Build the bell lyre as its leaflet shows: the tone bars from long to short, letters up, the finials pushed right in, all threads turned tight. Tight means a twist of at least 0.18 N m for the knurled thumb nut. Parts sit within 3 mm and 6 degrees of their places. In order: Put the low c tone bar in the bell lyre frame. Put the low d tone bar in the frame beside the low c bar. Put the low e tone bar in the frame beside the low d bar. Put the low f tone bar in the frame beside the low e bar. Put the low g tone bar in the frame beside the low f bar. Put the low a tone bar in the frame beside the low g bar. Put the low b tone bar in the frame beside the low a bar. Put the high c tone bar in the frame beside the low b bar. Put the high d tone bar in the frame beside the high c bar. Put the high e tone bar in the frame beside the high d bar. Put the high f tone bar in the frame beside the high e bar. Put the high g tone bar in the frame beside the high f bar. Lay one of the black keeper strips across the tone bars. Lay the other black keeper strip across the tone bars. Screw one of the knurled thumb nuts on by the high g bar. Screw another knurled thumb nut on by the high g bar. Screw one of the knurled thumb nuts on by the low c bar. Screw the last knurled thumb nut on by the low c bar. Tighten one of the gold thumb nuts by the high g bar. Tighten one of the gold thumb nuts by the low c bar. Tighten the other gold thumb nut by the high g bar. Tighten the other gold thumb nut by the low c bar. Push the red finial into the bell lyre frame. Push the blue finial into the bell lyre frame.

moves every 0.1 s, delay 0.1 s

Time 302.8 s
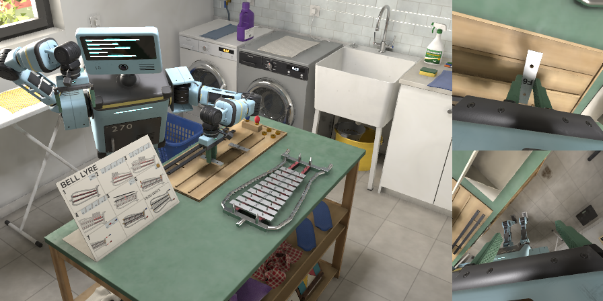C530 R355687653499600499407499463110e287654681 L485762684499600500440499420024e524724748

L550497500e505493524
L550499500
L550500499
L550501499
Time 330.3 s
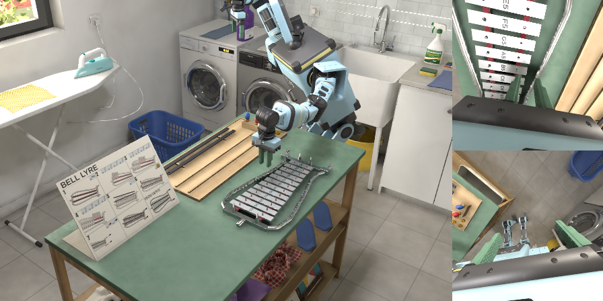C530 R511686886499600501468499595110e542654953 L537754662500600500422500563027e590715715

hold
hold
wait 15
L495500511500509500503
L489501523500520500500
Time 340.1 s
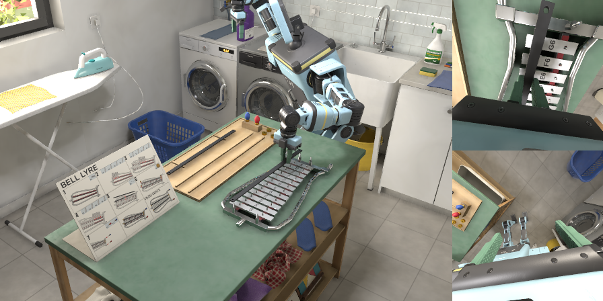C530 R511687886499600501468499595110e542654953 L561763682500600500577500437017e631718711

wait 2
L500500499
L501501498
L502503497
L502504497
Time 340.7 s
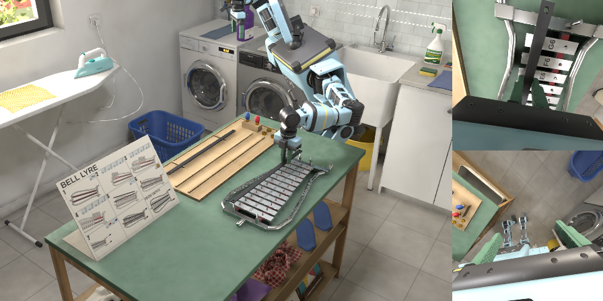C530 R511687886499600501468499595110e542654953 L561763681500600500577500437017e631718711

L501504499
L500505500
L500506500
L500505500
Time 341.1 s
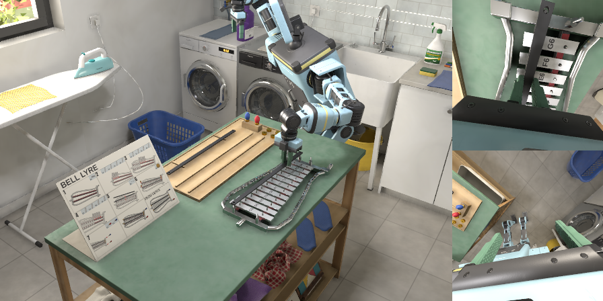C530 R511687886499600501468499595110e542654953 L561765680500600500577500437017e631718711

L500505500
L500505500
L500505500
L500505500
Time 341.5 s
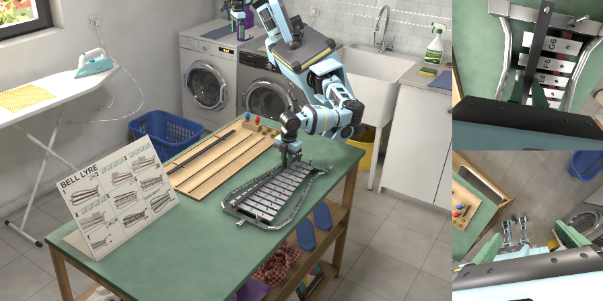C530 R511687886499600501468499595110e542654953 L561768680500600500577500437017e631719711

L500505500
L500504500
L500503500
L500503500
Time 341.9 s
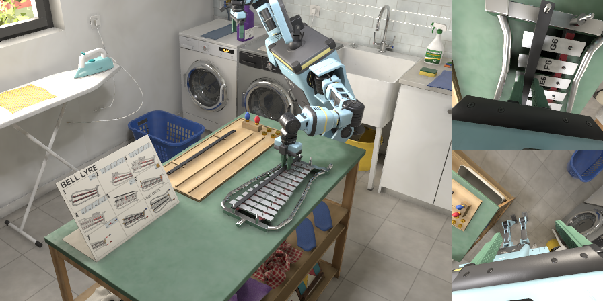C530 R511687886499600501468499595110e542654953 L561770680500600500577500437017e631719711

L500500500
hold
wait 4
L500500500500500500512
hold
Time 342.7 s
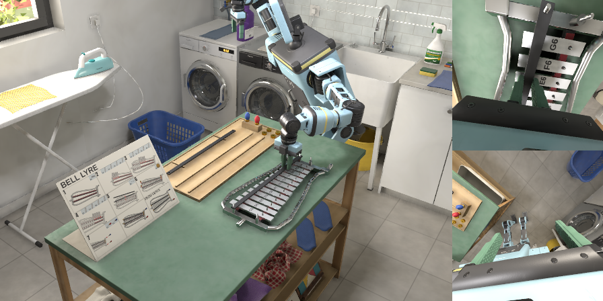C530 R511687886499600501468499595110e542654953 L561770680500600500577500437021e632719711

hold
hold
L500498500
L500492500
L498484502
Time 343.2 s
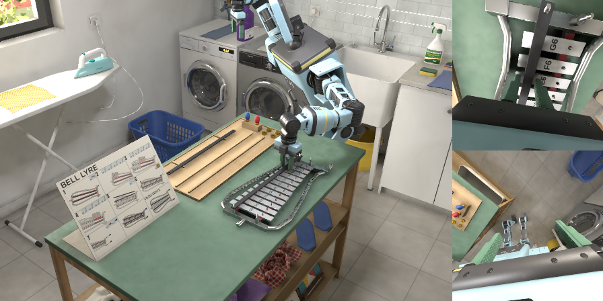C530 R511687886499600501468499595110e542654953 L561769680500600500577500437029e632719711

L492474509500499500500
L484472519
L474481530
L467492538500499500500
